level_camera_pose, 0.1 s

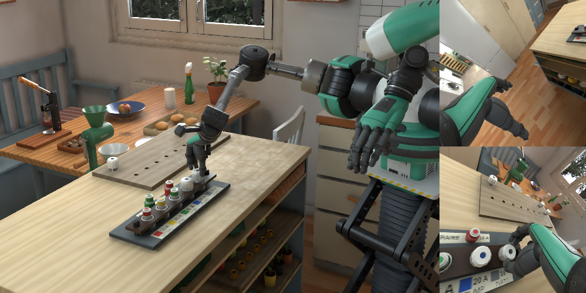R -82 665 1452, 1 100 0, -45 0 89, 43, tips 15 18 124, 24 76 125, 6 76 126, -10 41 66, -22 39 59. L 313 450 1023, 0 100 0, 77 0 63, 96, tips 15 12 123, 21 -106 124, 4 -106 125, -13 -107 122, -28 -104 102. Base. Camera 747, -1 38 93, 100 2 0
R480666613501600500455500589043t500500500i500500500m500500500r500500500l500500500 L578612506500600500577500563096t500500500i500500500m500500500r500500500l500500500 B500500500

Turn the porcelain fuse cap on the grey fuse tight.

R480667613501600500420500560043l500500499
